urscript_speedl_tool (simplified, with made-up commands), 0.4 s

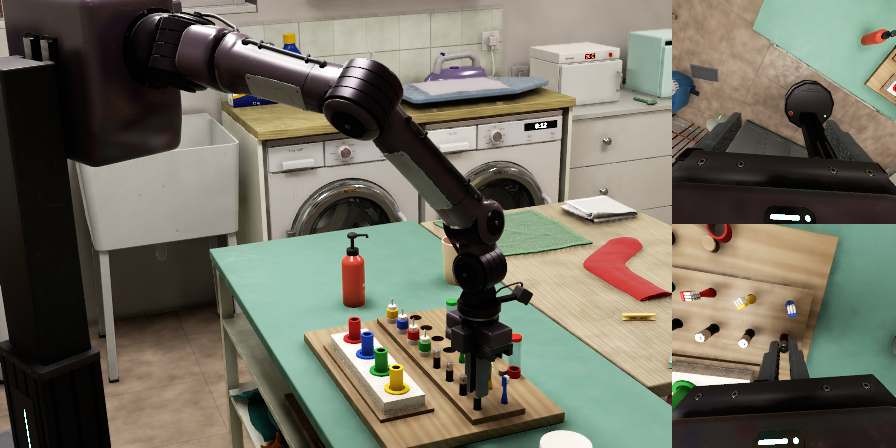R 208 736 1320, 0 100 0, 54 0 -84, 12. L -382 274 1967, 0 100 0, 69 0 -72, 110. Base. Camera 809, -1 32 95, 100 3 0

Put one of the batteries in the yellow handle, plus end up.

right: speedl(in_tool([-0.001, 0.000, -0.047, 0.00, 0.00, 0.00]), a=5)
right: rq_move(255)
left: speedl(in_tool([0.000, 0.000, 0.000, 0.00, 0.00, 0.00]), a=5)
left: rq_move(0)
set_base([0.000, 0.000, 0.000])
